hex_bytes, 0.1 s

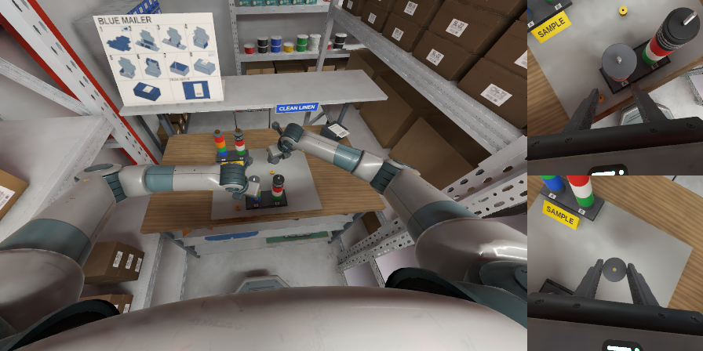R 55 661 582, -19 90 38, 90 0 44, 49. L -67 657 370, 8 95 30, 96 0 -27, 66. Base. Head -5 54. Camera 799, 0 81 59, 100 0 0

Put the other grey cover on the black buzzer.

7B77A16FA8097FC7F4AA27AC77A8DC7F8730811AFD800800800800800
